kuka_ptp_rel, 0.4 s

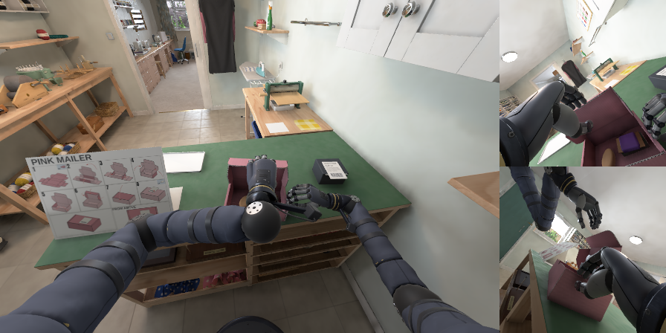R joints 18 30 -11 71 130 -81 -94, 505 -183 73, 14 85 -50, 10 49 87, 11, tips 15 34 124, 21 60 125, 4 60 125, -12 61 122, -28 63 109. L joints 56 7 -75 122 -16 -102 67, 491 -76 242, 63 -9 -78, -77 10 -63, 37, tips 15 -20 124, 21 -73 125, 4 -73 125, -12 -74 121, -27 -75 109. Torso joints 736. Base. Head -3 42. Camera 133 -5 604, 74 -4 -67, -5 -100 0

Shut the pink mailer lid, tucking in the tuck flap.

R: PTP_REL {A1 0.26, A2 -0.78, A3 -0.25, A4 -2.27, A5 -0.38, A6 -0.92, A7 -1.68}
L: PTP_REL {A1 0.37, A2 0.89, A3 0.59, A4 -7.00, A5 -1.07, A6 8.33, A7 1.35}
L: GRIP(37.5)
